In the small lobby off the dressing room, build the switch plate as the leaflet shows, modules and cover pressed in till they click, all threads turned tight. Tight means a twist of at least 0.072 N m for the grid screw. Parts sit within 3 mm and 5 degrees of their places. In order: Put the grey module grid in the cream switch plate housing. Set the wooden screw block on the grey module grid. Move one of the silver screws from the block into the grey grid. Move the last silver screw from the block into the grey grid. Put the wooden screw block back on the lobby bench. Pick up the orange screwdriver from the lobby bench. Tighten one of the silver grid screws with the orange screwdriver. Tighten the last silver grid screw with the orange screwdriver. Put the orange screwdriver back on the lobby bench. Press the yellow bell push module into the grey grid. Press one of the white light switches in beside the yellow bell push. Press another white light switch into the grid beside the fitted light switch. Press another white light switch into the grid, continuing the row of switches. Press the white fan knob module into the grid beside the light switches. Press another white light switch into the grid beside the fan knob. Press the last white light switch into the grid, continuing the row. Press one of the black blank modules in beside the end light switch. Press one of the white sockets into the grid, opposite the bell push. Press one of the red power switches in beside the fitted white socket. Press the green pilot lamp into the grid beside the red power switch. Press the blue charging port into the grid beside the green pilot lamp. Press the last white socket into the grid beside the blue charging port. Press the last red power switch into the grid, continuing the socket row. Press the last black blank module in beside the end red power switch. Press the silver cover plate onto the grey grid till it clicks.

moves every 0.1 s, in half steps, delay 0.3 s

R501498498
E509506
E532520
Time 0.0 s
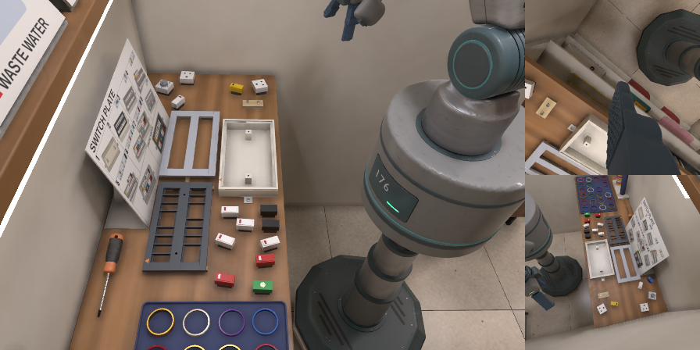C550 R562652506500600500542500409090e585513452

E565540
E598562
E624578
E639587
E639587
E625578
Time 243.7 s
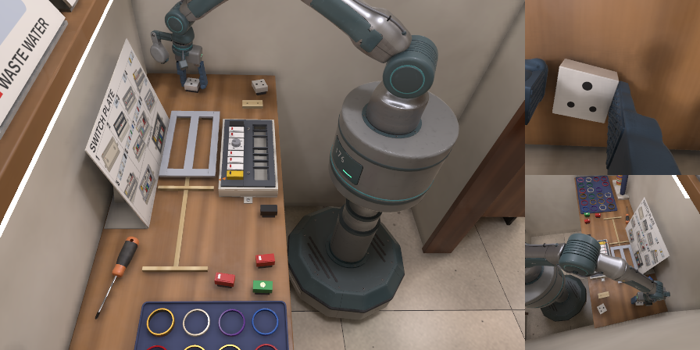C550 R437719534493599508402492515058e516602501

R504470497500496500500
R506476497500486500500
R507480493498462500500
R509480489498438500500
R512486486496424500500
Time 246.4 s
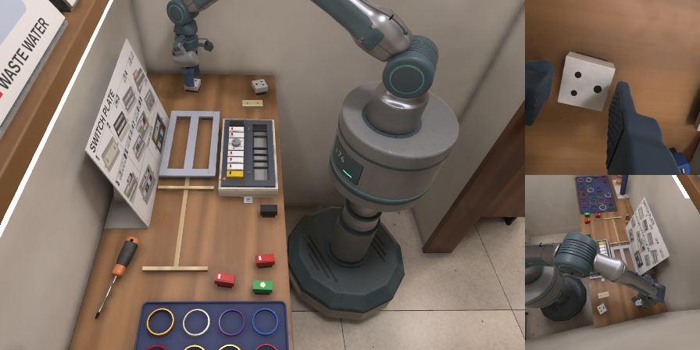C550 R442715527498600491485491402053e518600503

R504500499500500500460
R504498500500500500460
hold
R502498500500500502460
R502496500500500502490
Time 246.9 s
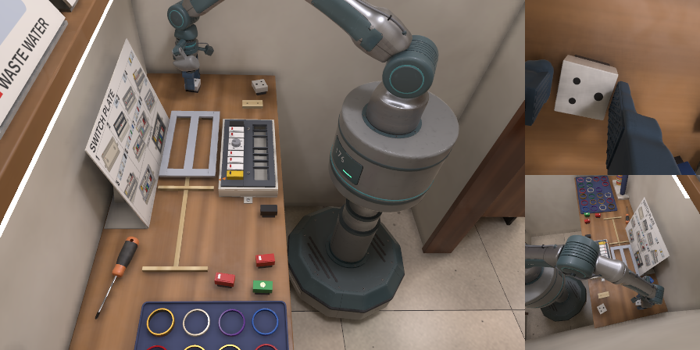C550 R442718527498600491485491402049e518601503

R504496500500500500490
R505486495500502500490
R509470489500506500500
R522446465500516500500
R535428438500528500500
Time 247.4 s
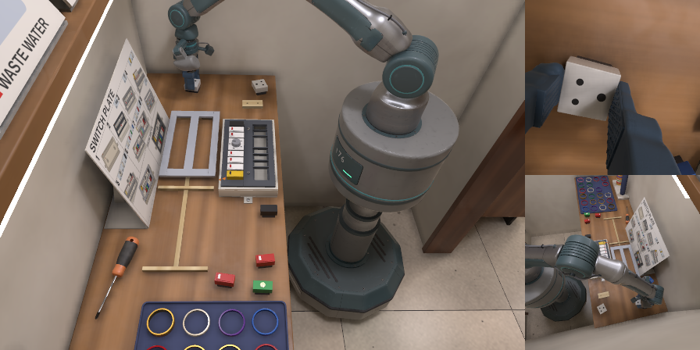C550 R442718527498600491485491402044e518601503

R547424414500538500500
R555434404500542498500
R559454397499542498500
R561472392499542498500
R562486389497542499500
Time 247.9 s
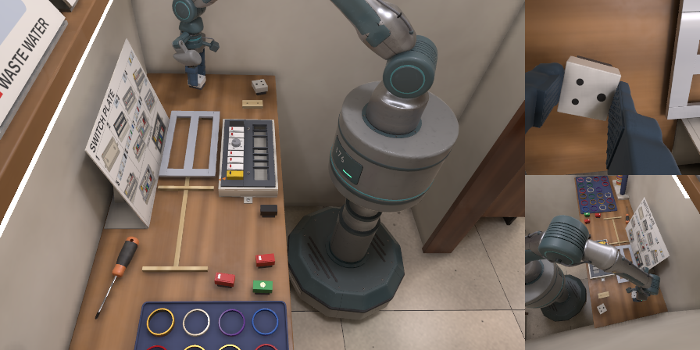C550 R450703513495600492463491408044e528581492

R565494389497540499500
R565496388499540498500
R565496388499540498500
R563498387497540500500
R563498388499540502500
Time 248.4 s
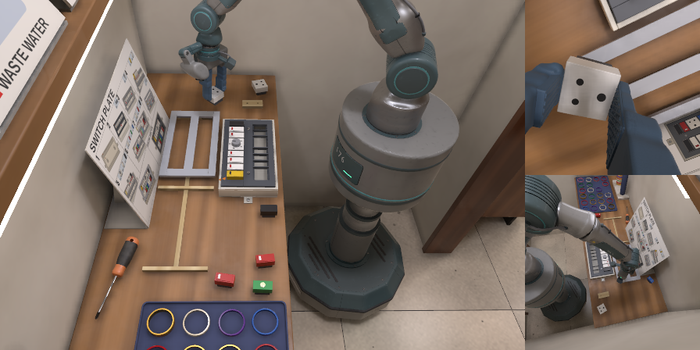C550 R466698485493600494431491428044e540567477

R564498388500542500500
R565498387498542499500
R563502386498540499500
R562506390498540499500
R558518397498540499500
